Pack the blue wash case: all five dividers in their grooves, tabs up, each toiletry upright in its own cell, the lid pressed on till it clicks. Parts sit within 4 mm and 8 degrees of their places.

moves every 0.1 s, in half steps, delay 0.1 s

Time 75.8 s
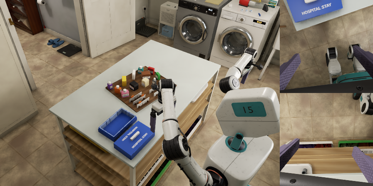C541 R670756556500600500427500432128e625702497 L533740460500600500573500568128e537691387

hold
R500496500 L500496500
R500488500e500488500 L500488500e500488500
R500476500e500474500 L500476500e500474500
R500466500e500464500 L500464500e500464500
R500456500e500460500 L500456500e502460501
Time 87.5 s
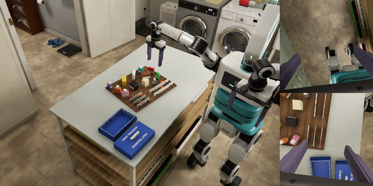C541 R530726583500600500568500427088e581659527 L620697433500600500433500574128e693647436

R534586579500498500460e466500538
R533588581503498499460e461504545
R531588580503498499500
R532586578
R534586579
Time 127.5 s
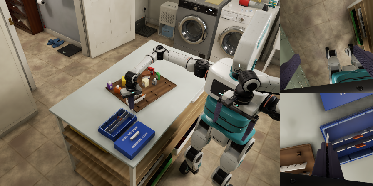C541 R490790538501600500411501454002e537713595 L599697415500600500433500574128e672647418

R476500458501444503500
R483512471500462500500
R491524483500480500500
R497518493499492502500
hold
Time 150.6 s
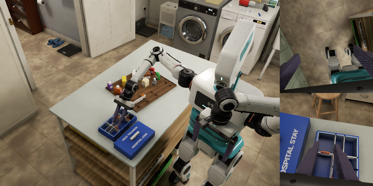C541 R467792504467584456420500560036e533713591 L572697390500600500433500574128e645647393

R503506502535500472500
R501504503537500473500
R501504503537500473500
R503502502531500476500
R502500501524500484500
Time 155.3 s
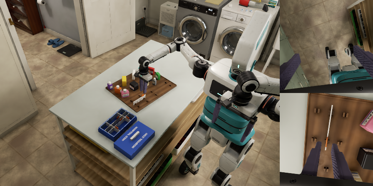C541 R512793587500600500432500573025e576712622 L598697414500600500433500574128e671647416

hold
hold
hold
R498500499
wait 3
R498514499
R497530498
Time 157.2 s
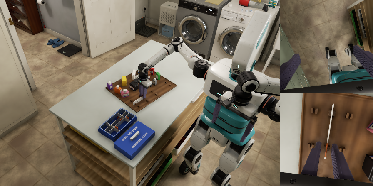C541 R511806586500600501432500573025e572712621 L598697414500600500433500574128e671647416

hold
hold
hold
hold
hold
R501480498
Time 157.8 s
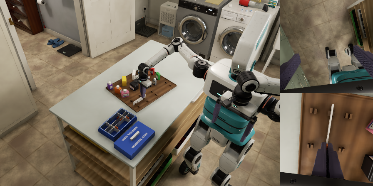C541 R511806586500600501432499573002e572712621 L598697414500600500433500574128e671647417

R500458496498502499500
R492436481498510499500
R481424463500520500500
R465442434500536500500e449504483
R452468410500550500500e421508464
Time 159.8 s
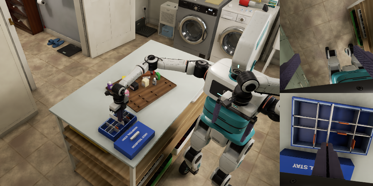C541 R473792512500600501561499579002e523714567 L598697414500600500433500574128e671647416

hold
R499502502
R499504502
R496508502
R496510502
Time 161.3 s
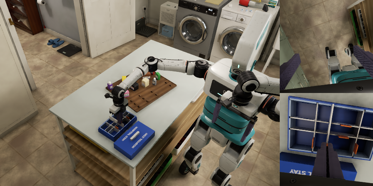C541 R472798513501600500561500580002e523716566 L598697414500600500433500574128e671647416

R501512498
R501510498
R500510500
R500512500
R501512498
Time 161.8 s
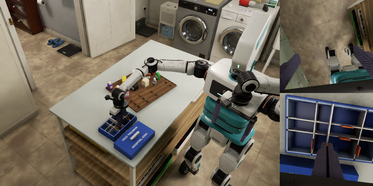C541 R472802513501600500561500579002e523718566 L598697414500600500433500574128e671647416

R501510498
R501510498
R500512500
R500512500500500500500
R500512500
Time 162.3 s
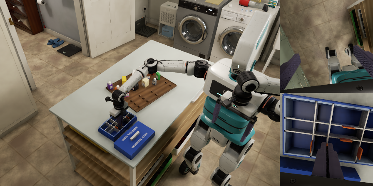C541 R472805513501600500561500580002e523719565 L598697414500600500433500574128e671647416

R501510498500500500513
hold
R500502500
hold
hold
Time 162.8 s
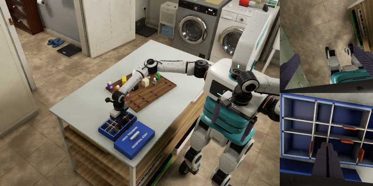C541 R472806513501600500561499580003e523720565 L598697414500600500433500574128e671647416

hold
R500500500
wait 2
R500480500
R501458503
R498434511500494500500
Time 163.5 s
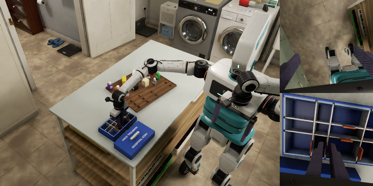C541 R473804512501600500561499580015e523719565 L597697414500600500433500574128e671647416

R497424528500484500522
R494450564500464500500
R489484599501446498500
R489500615501438498500
R489502615500438500500
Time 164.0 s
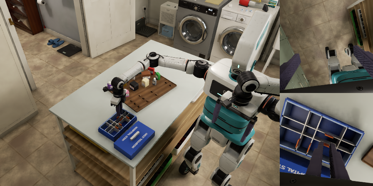C541 R471791529501600500532499595019e526714576 L598697414500600500433500574128e671647416

R489504615500436500500
R489504615500436500500
R489504615500436500500
R489504615500436500500
R487504614500436500500
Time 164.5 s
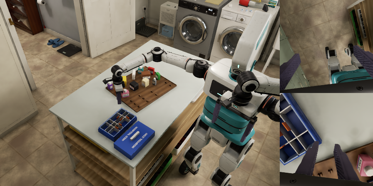C541 R468792561501600500472500596037e534714592 L598697414500600500433500574128e671647416

R487502614502436501500
R489502615502436501500
R489504615500436500500
R488504605500440500500
R491502593502448501500
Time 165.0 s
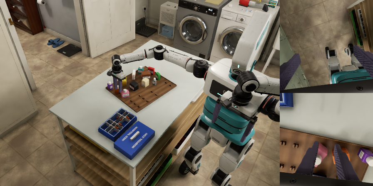C541 R464793593501600500423501563037e538714597 L598697414500600500433500574128e671647416

R494502569502460501500
R495502546502472501500
R497500521
R499500506
hold
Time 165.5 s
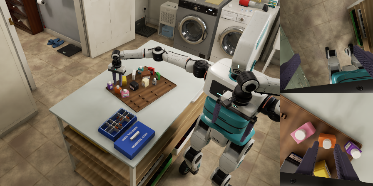C541 R463793607500600500409500540037e537715595 L598697414500600500433500574128e671647416

R500500500500498500500
hold
hold
R498514499
R497528498
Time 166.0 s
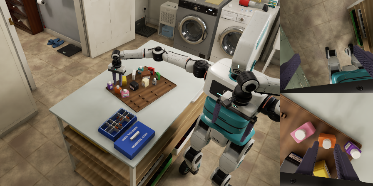C541 R463794607500600500408500540037e537715595 L598697414500600500433500574128e671647416

R498532499
R500528500
R500518500500498500500
hold
hold
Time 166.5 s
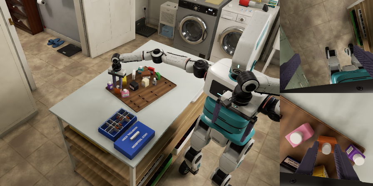C541 R463801606500600500408500539037e535718592 L598697414500600500433500574128e671647416

R500498500500500500463
hold
hold
hold
hold
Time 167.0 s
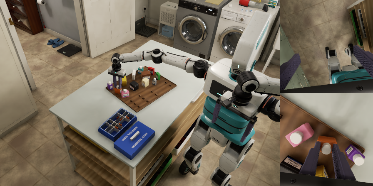C541 R463800606500600500408500539022e535718592 L598697414500600500433500574128e671647416

hold
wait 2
R500482500
R500460500
R499432497
R502414489500502500500
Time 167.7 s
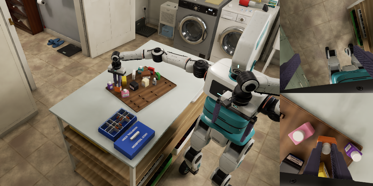C541 R463794606500600500408500539022e536716594 L598697414500600500433500574128e671647416

R503410464
R505418438501504498500
R507446411501508498500
R508478390500508500500
R509500384498508499500
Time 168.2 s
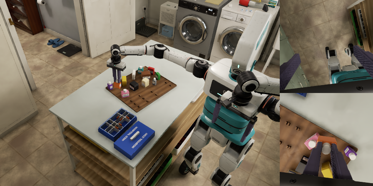C541 R464775590500600501410499543022e538712598 L598697414500600500433500574128e671647417

R509510384498508499500
R507514383498508499500
R509512381498508499500
R509512384498508499500
R509512384497508501500e472498457 Le500500500
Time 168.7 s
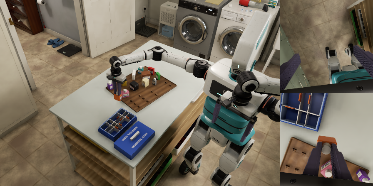C541 R466777558500600501413500550022e534713592 L598697414500600500433500574128e671647417

R507512383497510501500
R508510386500510500500
R508512386500508500500
R508510386500508500500
R507510395498508499500
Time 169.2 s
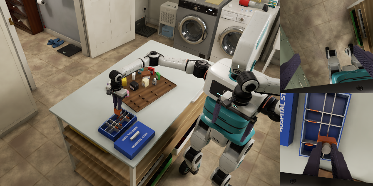C541 R469781526500600501418500557022e526713577 L598697414500600500433500574128e671647417

R505512410497506501500
R505522442499504502500
R502528473
R501518491
hold
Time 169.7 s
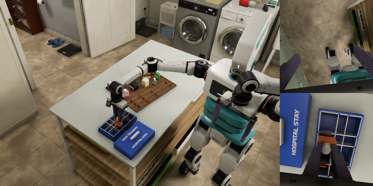C541 R470786509500600500421500561022e522716563 L598697414500600500433500574128e671647417

hold
hold
R500502500
R500508500
R500510500
R500510500
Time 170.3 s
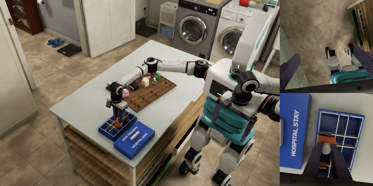C541 R470787509500600500421500561022e522716563 L598697414500600500433500574128e671647416

R500510500
R500512500
R500512500
R500510500
R500510500
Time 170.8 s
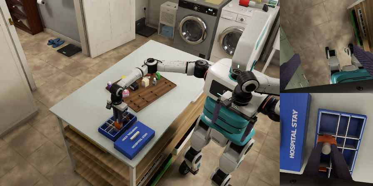C541 R470790509500600500421500561022e522717563 L598697414500600500433500574128e671647416

R500510500
R500510500
R500510500
R500510500
R500510500
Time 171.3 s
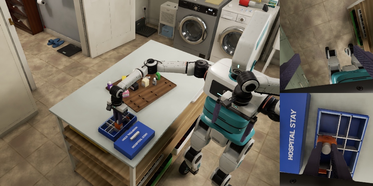C541 R470793509500600500421500561022e522718562 L598697414500600500433500574128e671647416

R500512500
R500512500
R500510500
R500510500
R500510500
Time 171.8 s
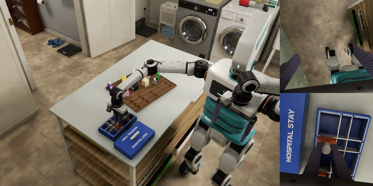C541 R470796509500600500421500561022e522720562 L598697414500600500433500574128e671647416

R500510500
R500510500
R500510500
R500510500
R500512500500500500510
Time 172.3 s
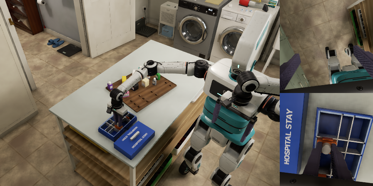C541 R470799509500600500421500561022e522721562 L598697414500600500433500574128e671647416

R500508500500500500509
hold
hold
hold
hold
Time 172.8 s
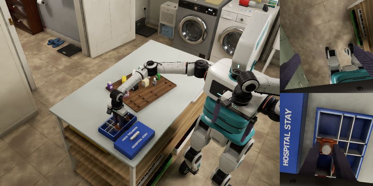C541 R470801509500600500421500561031e522721561 L598697414500600500433500574128e671647416

R500500500
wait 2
R500482500
R501460503500498500533
R505446522500492500500
R512446549500482500500
R518466583500472500500
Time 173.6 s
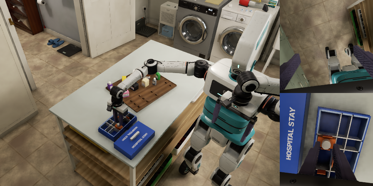C541 R470793511500600500419500559037e522719564 L598697413500600500433500574128e671647416

R523492605500462500500
R527506614499458497500
R527506614499460497500
R527506614501460498500
R527506614501458498500
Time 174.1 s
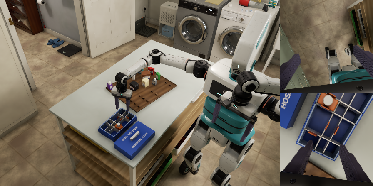C541 R477790539500600500404500528064e532715589 L598697414500600500433500574128e671647416

R526506616501458498500
R526504616500458500500
R527504614500460500500
R527506614501460498500e555490547
R527506614501458498500e554496542
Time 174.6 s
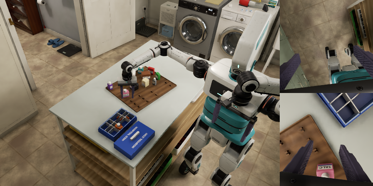C541 R484791571500600500401499488064e548711608 L598697414500600500433500574128e671647416

R526506616500458500500
R526506616500458500500
R525506613503458499500
R523504605502462501500
R521504592500466500500
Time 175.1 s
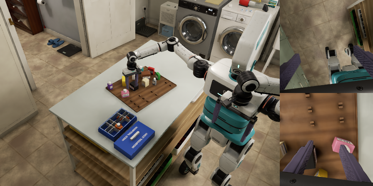C541 R491793603500600500413500450064e563709617 L598697414500600500433500574128e671647416

R516502570501474498500e523504509
R510502546503482499500
R504502524
hold
R500500500500500500500
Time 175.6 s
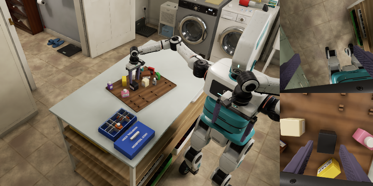C541 R495794620500600500426500433064e568709619 L598697414500600500433500574128e671647416

hold
hold
R499518497
R499536497
R498542499
R499538502
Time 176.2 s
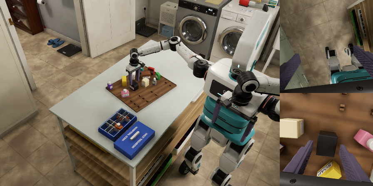C541 R495799619500600500426500433064e567709619 L598697414500600500433500574128e671647416

R500524500
hold
hold
R500498500500498500460
R500500500500498500460
R500500500500500500460
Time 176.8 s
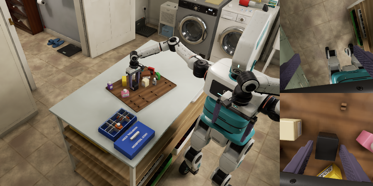C541 R494803619500600500426500433064e565710618 L598697414500600500433500574128e671647416

hold
R500500500500500500460
R500500500500500500490
R500500500500500500490
R500500500500500500490
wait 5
R500478500
R499454497500502500500
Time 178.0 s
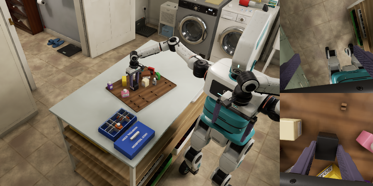C541 R494803619500600500426500433048e565710618 L598697414500600500433500574128e671647416

R497428482500506500500e513494506
R489412461500512500500e508496502
R481420430500524500500
R474442403498532499500
R469468385498536499500
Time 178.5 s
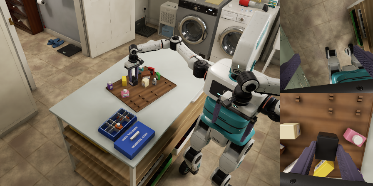C541 R492784611499600500419500441048e567708619 L598697414500600500433500574128e671647417

R466488379500540500500
R467494377500542500500
R469494376498540499500
R467494377498540499500
R467496377499542502500
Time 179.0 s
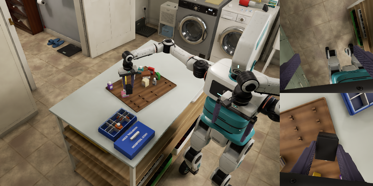C541 R484779578500600500403500474048e551710610 L598697414500600500433500574128e671647417

R466496379499542502500
R467494380499540502500e436514429
R468494378500540500500e438508421
R467494377499540502500e442506411
R466494379499540502500e447506402
